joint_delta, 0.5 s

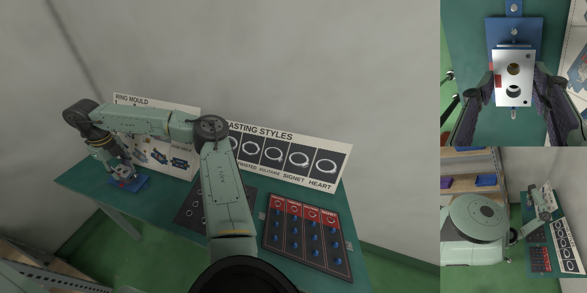R joints -22 98 -84 85 -83 96 18, 464 518 868, 0 0 -100, 100 0 0, 48. Torso joints 599. Base. Head 20 42. Camera 235 29 1335, 70 25 -67, 34 -94 0

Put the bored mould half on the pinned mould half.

R503492492507493490503490 B500500500 E499500
